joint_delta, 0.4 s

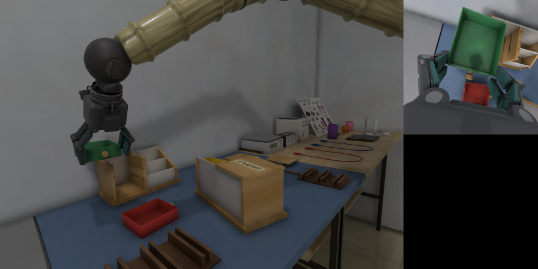R joints 118 -12 33 63 -63 -55 90, 964 124 187, 43 -24 -87, -49 -87 0, 92. Torso joints 619. Base. Camera 542 537 306, 35 -92 -16, -94 -34 -5

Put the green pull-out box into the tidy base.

R575515486672476547618492 B500500500
